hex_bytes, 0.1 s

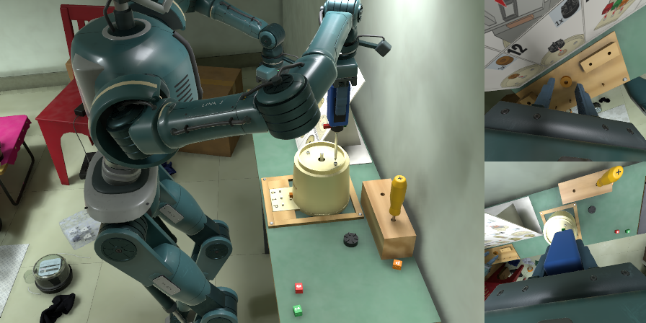R 164 631 960, 0 100 0, 6 0 -100, 42. L 39 890 1410, 0 100 1, -67 0 -75, 40. Base. Camera 1734, -4 63 77, 100 7 0

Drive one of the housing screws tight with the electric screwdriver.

8057FF803800800800B5B800800800800800800A2E800800800
